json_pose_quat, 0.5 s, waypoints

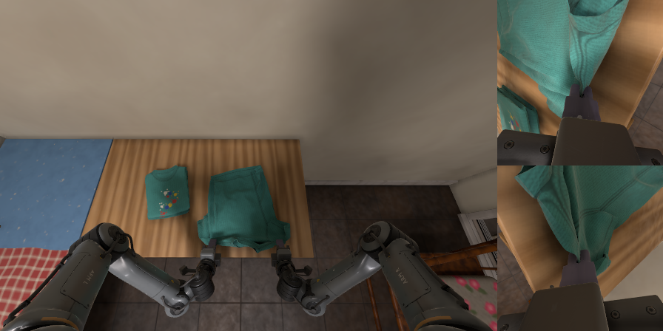R 253 -132 34, 64 0 -77, 77 0 64, 3. L 253 152 33, 64 0 -77, -77 0 -64, 4. Base. Head 0 66. Camera 220 0 925, 41 0 -91, 0 -100 0
{"right": {"position": [0.253, -0.132, 0.034], "rotation": [0.241, 0.664, 0.666, 0.241], "gripper": 0.003}, "left": {"position": [0.253, 0.152, 0.033], "rotation": [0.241, -0.664, 0.666, -0.242], "gripper": 0.004}, "base": [0.000, 0.000, 0.000], "head": [0.000, 1.150]}

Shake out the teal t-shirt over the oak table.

{"right": {"rotation": [0.243, 0.664, 0.665, 0.241], "gripper": 0.030}, "left": {"rotation": [0.242, -0.663, 0.666, -0.241], "gripper": 0.000}}
